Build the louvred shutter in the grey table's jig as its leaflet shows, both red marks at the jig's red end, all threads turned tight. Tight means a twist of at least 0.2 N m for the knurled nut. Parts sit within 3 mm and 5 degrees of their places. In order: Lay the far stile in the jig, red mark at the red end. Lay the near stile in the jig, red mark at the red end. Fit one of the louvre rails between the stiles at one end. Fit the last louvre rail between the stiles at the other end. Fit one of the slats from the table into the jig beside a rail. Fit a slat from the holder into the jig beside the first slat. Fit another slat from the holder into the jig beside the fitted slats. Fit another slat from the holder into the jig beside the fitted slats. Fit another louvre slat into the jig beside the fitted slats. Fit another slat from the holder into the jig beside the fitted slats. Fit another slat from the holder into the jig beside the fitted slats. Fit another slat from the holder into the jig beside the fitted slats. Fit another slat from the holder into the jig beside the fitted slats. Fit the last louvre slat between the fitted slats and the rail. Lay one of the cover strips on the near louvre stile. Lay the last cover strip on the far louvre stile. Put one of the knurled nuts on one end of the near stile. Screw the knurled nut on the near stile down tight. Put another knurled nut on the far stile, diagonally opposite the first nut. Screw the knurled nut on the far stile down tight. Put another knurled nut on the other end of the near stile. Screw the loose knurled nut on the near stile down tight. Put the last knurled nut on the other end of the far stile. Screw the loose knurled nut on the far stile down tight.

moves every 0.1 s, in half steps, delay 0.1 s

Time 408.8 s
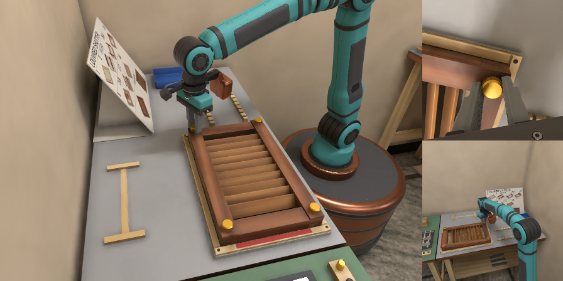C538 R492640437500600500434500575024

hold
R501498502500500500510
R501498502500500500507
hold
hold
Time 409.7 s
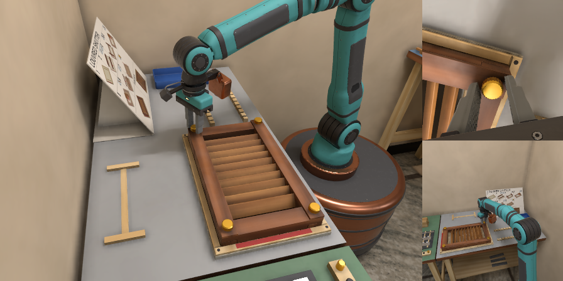C538 R492640437500600500427500568031

R502498503500376500500
R501498502498376501500
R501496502498376501500
R503496501498376501500
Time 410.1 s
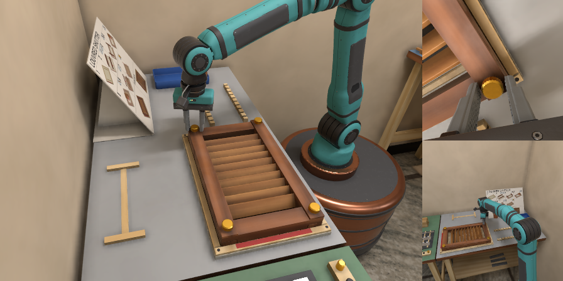C538 R492640437501600500400501497031

R503496501501376502500
R501498502501376502500
R501498502500376500500
R502498503500376500500
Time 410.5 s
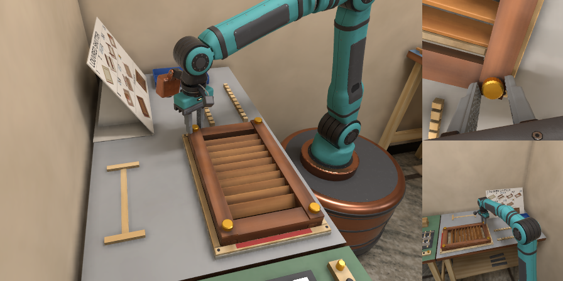C538 R492640437500600500434500425031

R502496503498376501500
R502496503498374501500
R501496502500374500500
R501498502500376500500
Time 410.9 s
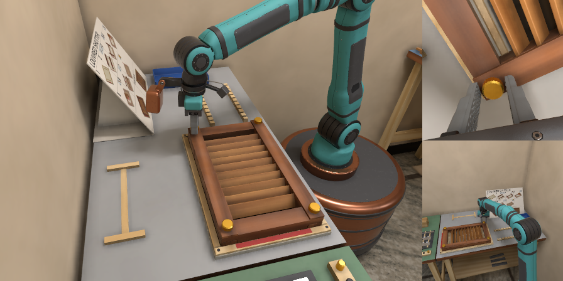C538 R492640437500600500510500400031

R501498502499376498500
R501498502499376498500
R501496502499376498500
R501496502500376500500
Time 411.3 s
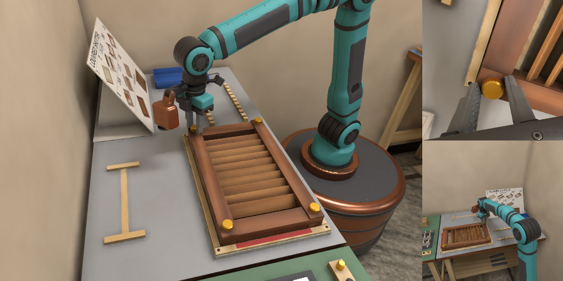C538 R492640437500600500579500439031

R502496503498376501500
R501498502500376500500
R501498502499376498500
R501498502499374498500
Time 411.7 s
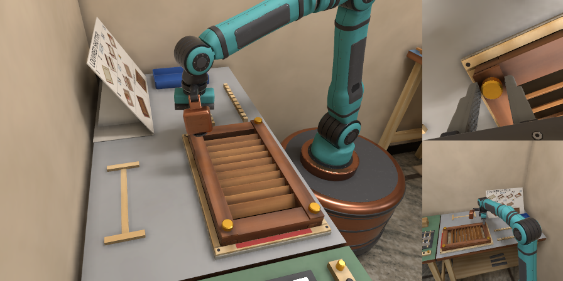C538 R492640437499600500599501516031

R501498502500374500500
R501496502500376500500
R501498502500376500500
R501498502502376499500
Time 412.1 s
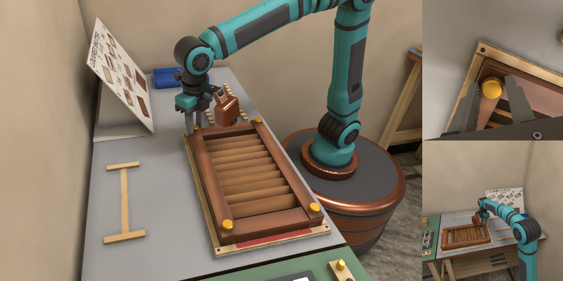C538 R492640437500600500556500583031

R501498502500376500500
R501496502500400500468
R502496503500444500500
hold
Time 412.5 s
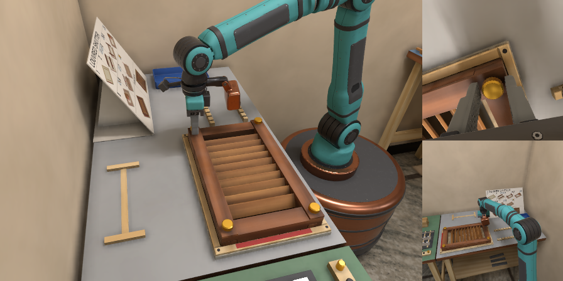C538 R492640437500600500482500598030

hold
R502496503500524500500
R502496503500568500500
R502496503500606500500
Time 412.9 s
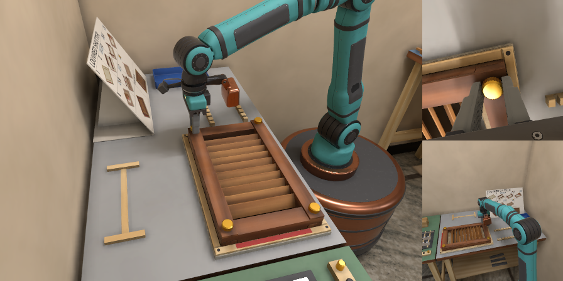C538 R492640437500600500477500597024

R501496502500624500500
R501496502500626500500
R501496502500626500500
R502496503500626500500
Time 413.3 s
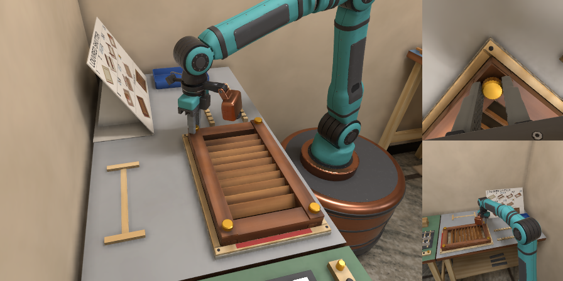C538 R492640437500600500548500588024

R502496503500626500500
R502496503500624500500
R502496503500624500500
R502496503500624500500
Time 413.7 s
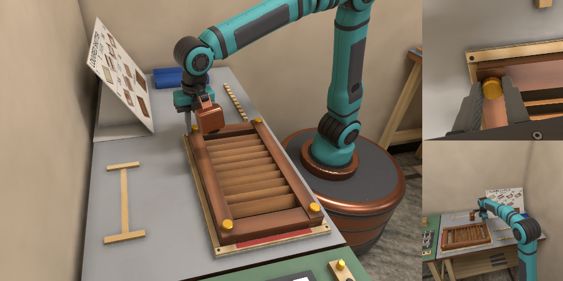C538 R492640437500600500597500525024

R501496502500626500500
R501496502500624500500
R501496502500624500500
R501496502500624500500
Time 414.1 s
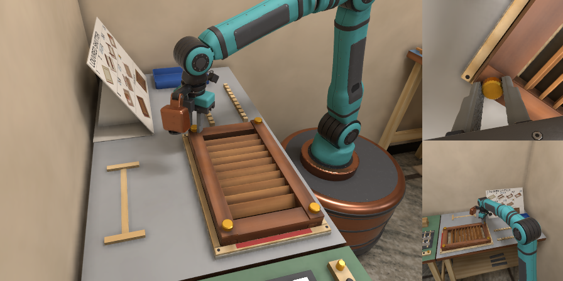C538 R492640437500600500584500446024

R502496503500626500500
R502498503500626500500
R502498503500624500500
R501498502500624500500
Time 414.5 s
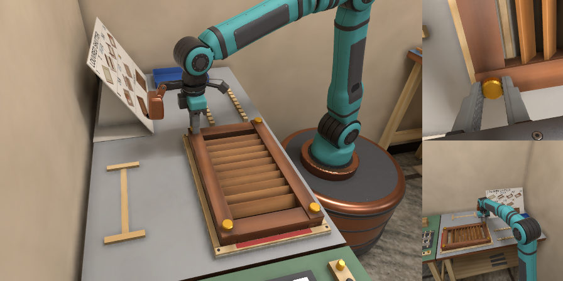C538 R492640437500600500518500402024

R501498502500624500500
R501498502500624500500
R501498502500624500500
R502498503500624500500
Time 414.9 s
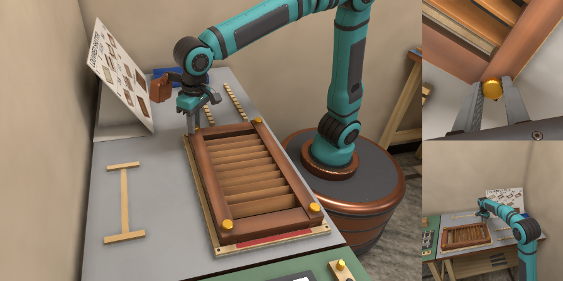C538 R492640437500600500441500419024

R502498503500626500500
R502498503500626500500
R502498503500624500500
R501498502500624500500
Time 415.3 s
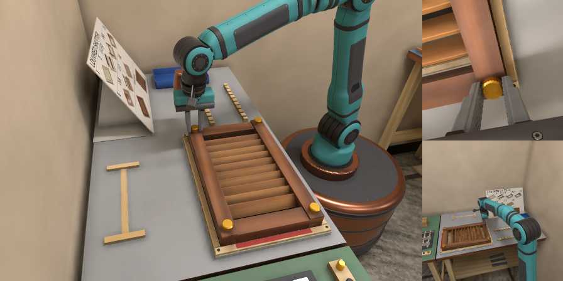C538 R492640437500600500401500488024

R502498503500624500500
R502498503500620500500
R502498503500584500500
R502496503500540500500
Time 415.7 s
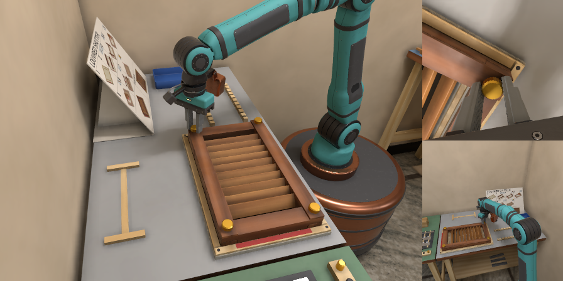C538 R492640437500600500422500563024

hold
hold
hold
R502496503500500500510
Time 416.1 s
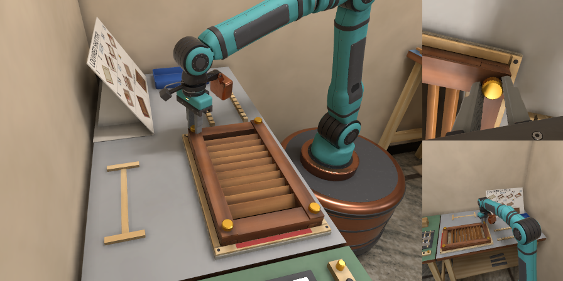C538 R492640437500600500435500576024

R502496503500500500507
R501498502
hold
R501498502500478500500
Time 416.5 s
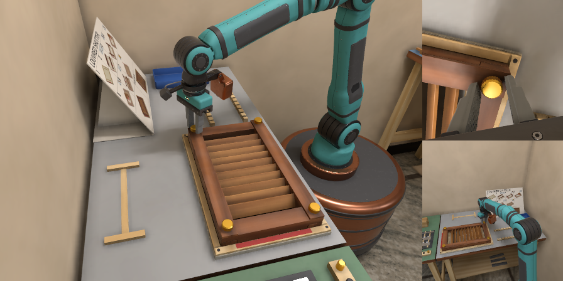C538 R492640437500600500435500576031

R501496502500436500500
R501496502500398500500
R501498502500380500500
R501498502501376502500
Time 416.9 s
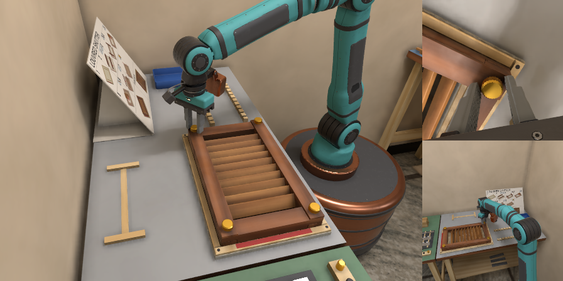C538 R492640437500600500413500550031

R501496502501374502500
R503496501498374501500
R504496502500376500500
R502498503500376500500
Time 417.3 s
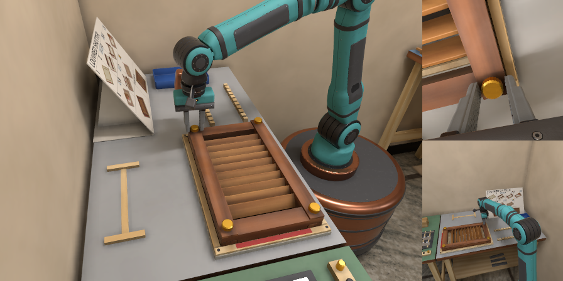C538 R492640437500600500405500470031

R501498502500376500500
R501498502498376501500
R501496502498376501500
R502496503498376501500
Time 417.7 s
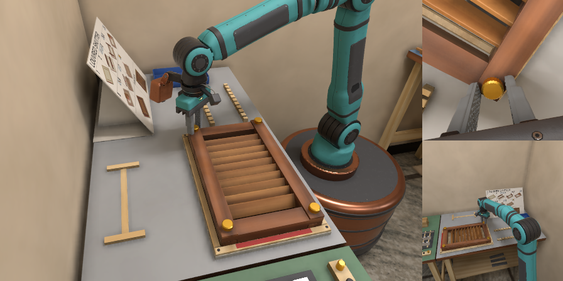C538 R492640437500600500456501410031

R501496502500376500500
R501498502500376500500
R501498502500374500500
R502498503499374498500
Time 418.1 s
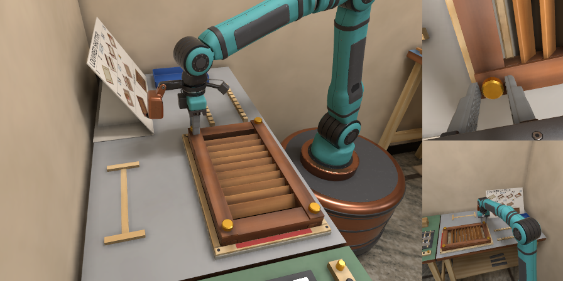C538 R492640437500600501535501406031

R502496503499376498500
R501496502499376498500
R501496502498376501500
R501498502498376501500
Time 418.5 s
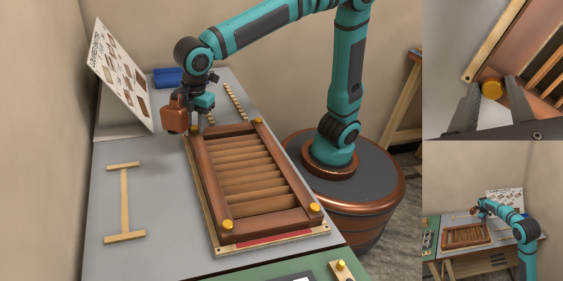C538 R492640437500600500592500462031

R501498502500376500500
R501498502502376499500
R501498502502376499500
R501496502499376498500
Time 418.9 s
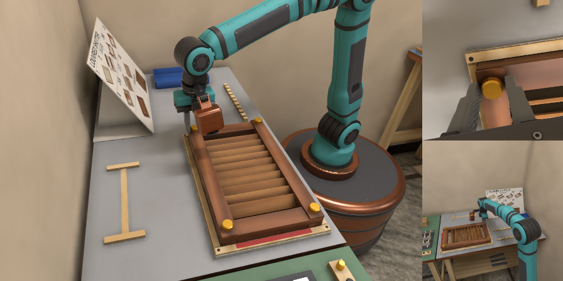C538 R492640437500600500591500541031

R501496502499374498500
R501498502500374500500
R501498502500376500500
R501498502500380500468
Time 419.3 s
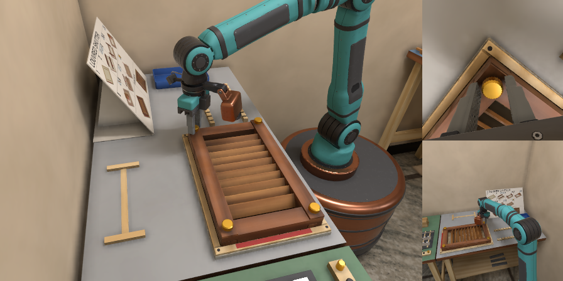C538 R492640437500600500532500595031

R501496502500412500500
hold
R502496503501488502500
hold
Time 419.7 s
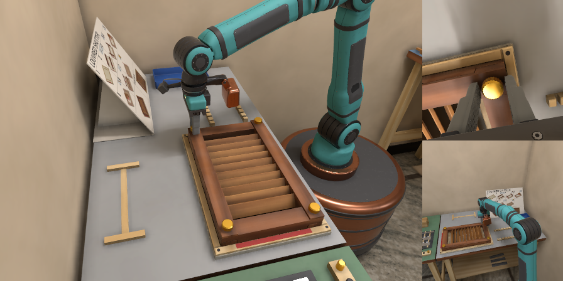C538 R492640437500600500474500597030

hold
R501498502502504499500
R501498502502538499500
R501498502500580500500
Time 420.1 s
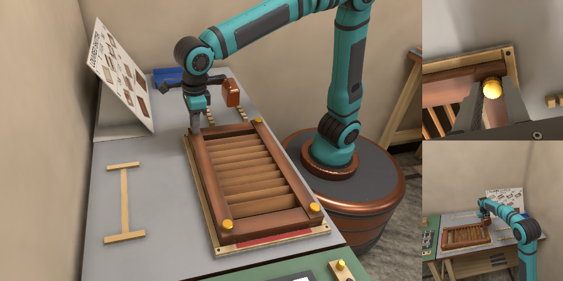C538 R492640437500600500474500596025

R501498502500612500500
R501498502500622500500
R501498502500624500500
R502498503498624501500
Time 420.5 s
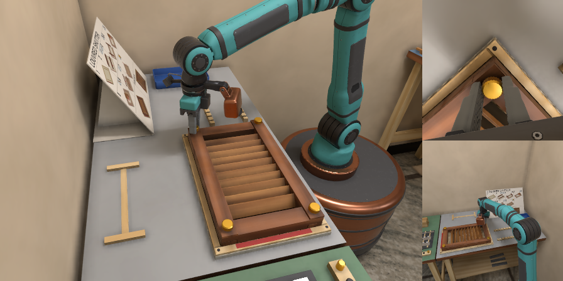C538 R492640437501600500535500594025

R502498503499624503500
R502498503501626502500
R501498502500626500500
R501498502498624501500
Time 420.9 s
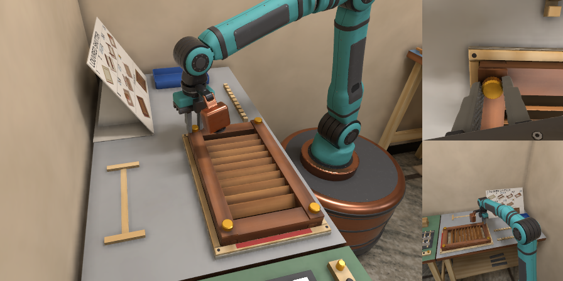C538 R492640437500600500592500539025

R501498502498624501500
R502498503500624500500
R502498503500624500500
R502498503500624500500
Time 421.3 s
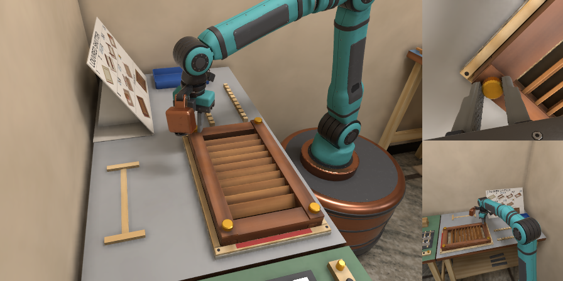C538 R492640437500600500591500459025

R502498503501626502500
R502498503501626502500
R502498503500624500500
R502498503500624500500
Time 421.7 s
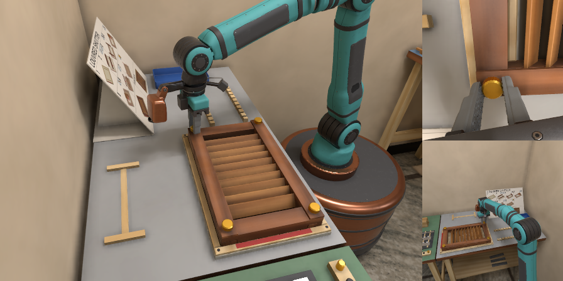C538 R492640437500600500532500405025

R502498503500624500500
R501498502502624499500
R501498502502624499500
R501498502500626500500
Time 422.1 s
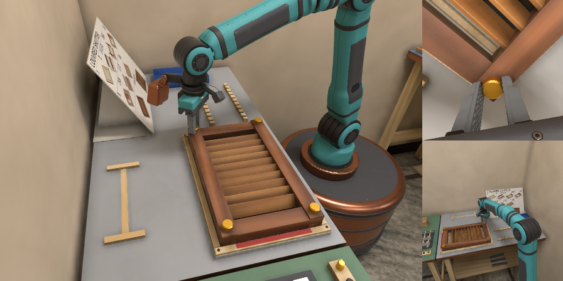C538 R492640437500600500454500411025

R502498503500626500500
R502498503502624499500
R502498503502624499500
R502498503500624500500
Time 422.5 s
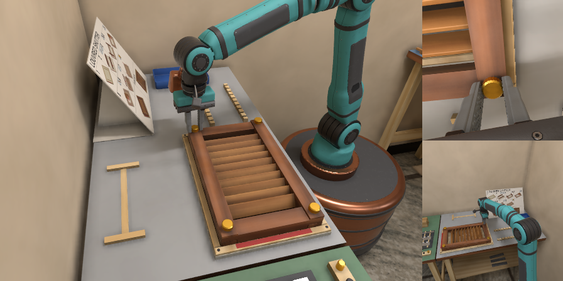C538 R492640437500600500404500474025

R501498502500624500500
R501498502500624500500
R501498502500612500500
R501498502499572498500
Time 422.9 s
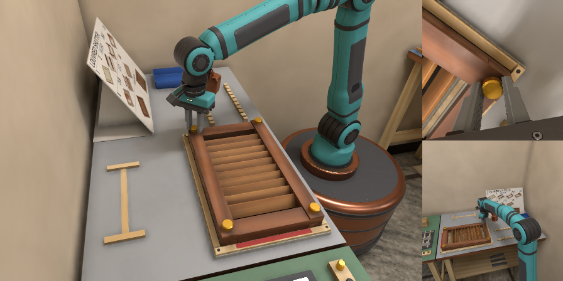C538 R492640437500600500415500552025

hold
hold
R501498502500500500500
hold
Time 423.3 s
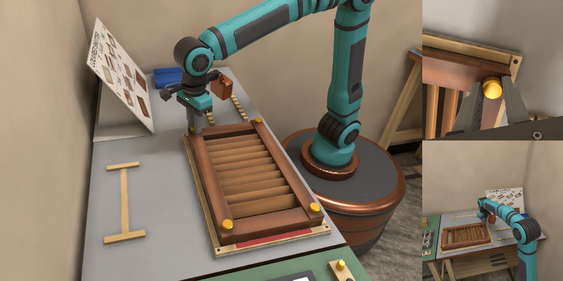C538 R492640437500600500435500576024

hold
R501498502500500500510
R501498502500500500507
hold
hold
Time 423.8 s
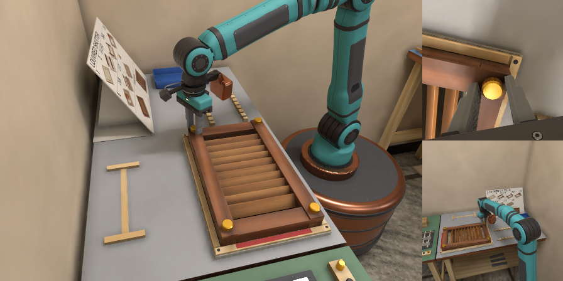C538 R492640437500600500435500576031

R502496503500486500500
R502496503500444500500
R501498502500402500500
R501498502500378500500
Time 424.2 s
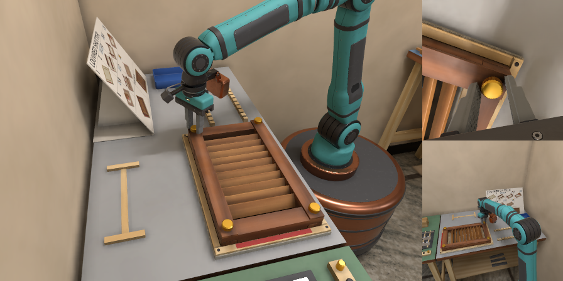C538 R492640437500600500420500560031

R501498502500374500500
R501496502498374501500
R501496502498372501500
R502496503500372500500
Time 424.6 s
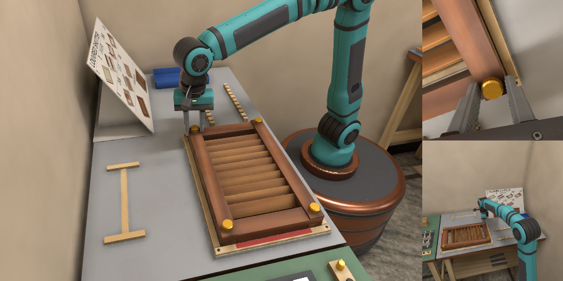C538 R492640437500600500402500483031

R504498502500372500500
R503498501500374500500
R501496502498374501500
R501496502498372501500
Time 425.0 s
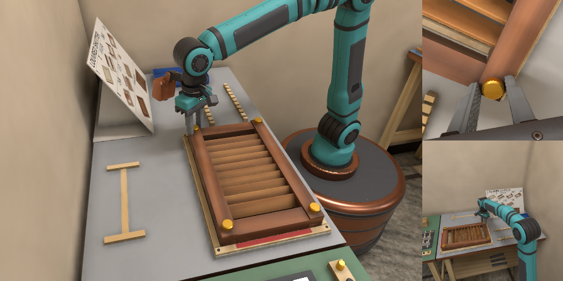C538 R492640437501600500447501415031

R501496502498372501500
R501498502500372500500
R501498502500374500500
R502498503500374500500
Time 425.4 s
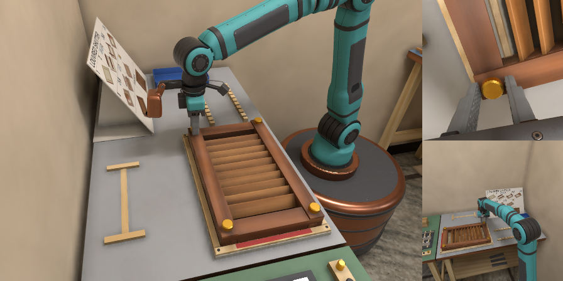C538 R492640437500600501528500404031

R502496503498372501500
R502496503497372499500
R501498502499372498500
R501498502500374500500
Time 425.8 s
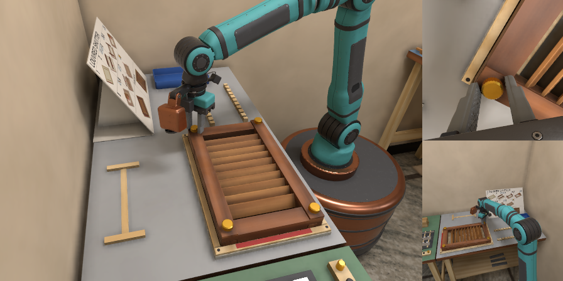C538 R492640437500600500590500456031

R501498502500374500500
R501496502500372500500
R501498502500372500500
R501498502500372500500
